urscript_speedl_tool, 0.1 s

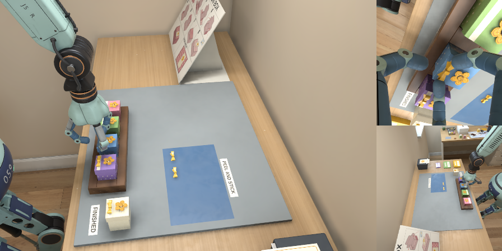R -237 599 617, 1 100 0, 99 -1 11, 34, tips 0 -24 132, 23 13 132, -22 12 132. Base. Camera 673, 1 66 75, 100 -1 0

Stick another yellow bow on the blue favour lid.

speedl(in_tool([0.000, 0.000, 0.010, 0.00, 0.00, 0.00]), a=5)
rq_move(189)
set_thumb([0.000, -0.020, 0.000])
set_index([0.024, 0.018, 0.008])
set_middle([-0.029, 0.008, 0.009])
set_base([0.000, 0.000, 0.00])
